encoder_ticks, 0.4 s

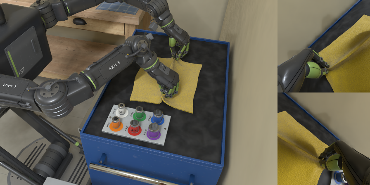R joints 92 1 -78 62 56 -79 55, 621 67 1000, -1 0 -100, 100 9 0, 0, tips 16 40 125, 24 53 126, 5 51 125, -10 40 59, -21 40 53. L joints 100 52 -93 86 75 -65 36, 608 297 1000, -1 0 -100, -100 2 1, 0, tips 15 -38 126, 25 -49 125, 6 -50 126, -10 -40 58, -21 -40 52. Torso joints 372. Base. Camera 750 -621 1674, -23 68 -70, 95 32 0
3090,2055,1158,2751,2681,1145,2679,0,16,40,125,24,53,126,5,51,125,-10,40,59,-21,40,53,3188,2639,993,3021,2902,1307,2456,0,15,-38,126,25,-49,125,6,-50,126,-10,-40,58,-21,-40,52,372,0,0,2048

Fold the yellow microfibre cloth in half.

3133,2047,1167,2727,2719,1126,2653,0,20,78,105,19,34,117,5,35,115,-10,41,57,-21,41,51,3237,2628,989,2998,2938,1274,2433,0,19,-78,105,18,-32,116,4,-34,115,-10,-43,56,-22,-42,51,375,0,0,2048
